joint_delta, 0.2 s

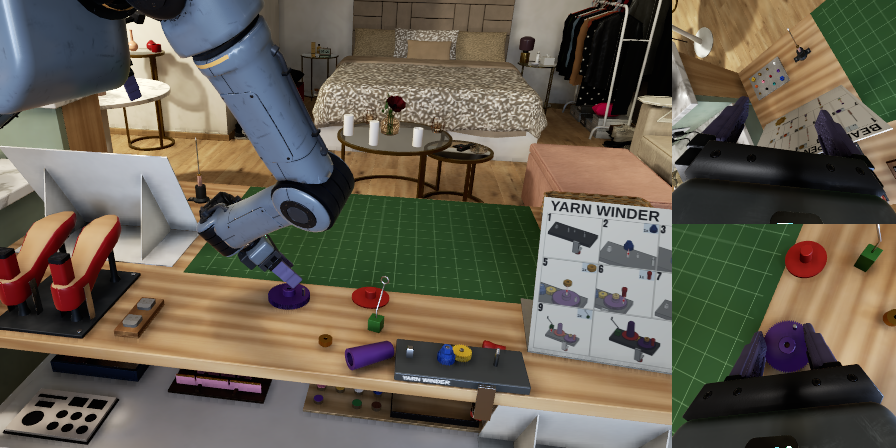R joints 27 21 -87 79 41 -83 -94, 435 -156 65, 46 -45 -77, -70 -72 0, 54. L joints 14 22 -9 121 20 -103 144, 532 336 411, 51 24 -83, -34 -83 -45, 94. Torso joints 629. Base. Camera -446 -650 661, 83 36 -43, 41 -91 2

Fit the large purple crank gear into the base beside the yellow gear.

R492493508482493514504500 B500500500
